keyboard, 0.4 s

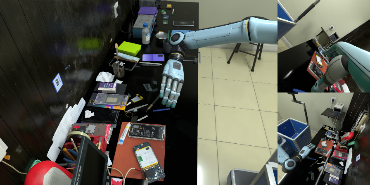R 108 684 668, -33 85 -40, 2 -42 -91, 114, tips 18 -13 147, 25 125 148, 4 125 149, -15 125 145, -33 123 122. Camera 801, -3 69 72, 100 4 0

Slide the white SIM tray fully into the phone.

esc
